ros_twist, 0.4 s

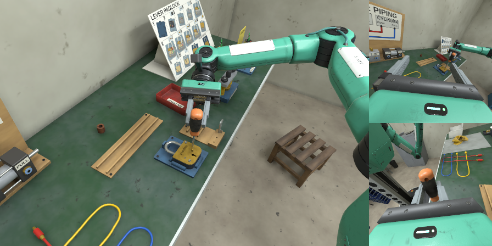R 451 -378 203, -6 93 -36, 99 2 -10, 32. L 506 68 316, 42 -90 -7, -89 -43 15, 110. Base. Camera 410 115 675, 10 -71 -70, -98 -21 7

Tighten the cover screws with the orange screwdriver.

right_twist: {linear: {x: 0.003, y: -0.002, z: 0.001}, angular: {x: 0.01, y: 0.00, z: 0.60}}
right_gripper: {position: 0.000}
left_twist: {linear: {x: 0.000, y: 0.000, z: 0.000}, angular: {x: 0.00, y: 0.00, z: 0.00}}
left_gripper: {position: 0.110}
cmd_vel: {linear: {x: 0.000, y: 0.000}, angular: {z: 0.000}}
